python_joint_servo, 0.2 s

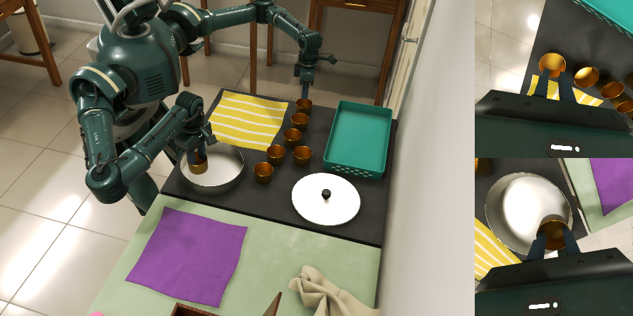R joints 80 48 -74 132 90 -101 89, 329 -157 103, 2 0 -100, -11 -99 0, 33. L joints 86 58 -82 95 88 -95 59, 481 316 91, 0 0 -100, 36 -93 0, 19. Torso joints 292. Base. Camera 917 -928 1057, -36 61 -70, 88 48 -2
right.servo_j([1.395, 0.836, -1.287, 2.304, 1.563, -1.763, 1.556])
right.gripper.move(0.033)
left.servo_j([1.499, 1.010, -1.436, 1.666, 1.538, -1.650, 1.023])
left.gripper.move(0.019)
torso.move(0.292)
base.move(0.000, 0.000, 0.000)

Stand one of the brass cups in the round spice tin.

right.servo_j([1.372, 0.848, -1.301, 2.316, 1.533, -1.748, 1.554])
right.gripper.move(0.046)
